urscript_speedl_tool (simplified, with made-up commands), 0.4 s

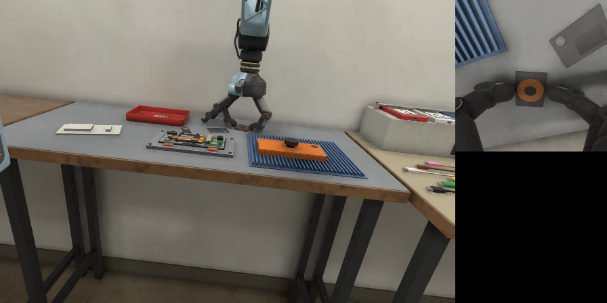R 74 250 843, 0 100 -1, -92 1 39, 43, tips 0 -35 158, 30 124 157, 0 32 160, -30 124 157. Camera 254, 4 37 93, 100 -10 0

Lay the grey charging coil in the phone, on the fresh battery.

speedl(in_tool([0.000, 0.000, 0.000, 0.00, 0.00, 0.00]), a=5)
rq_move(200)
set_thumb([0.000, 0.004, -0.001])
set_index([0.000, 0.003, -0.002])
set_middle([0.000, 0.001, -0.001])
set_ring([0.000, 0.003, -0.002])
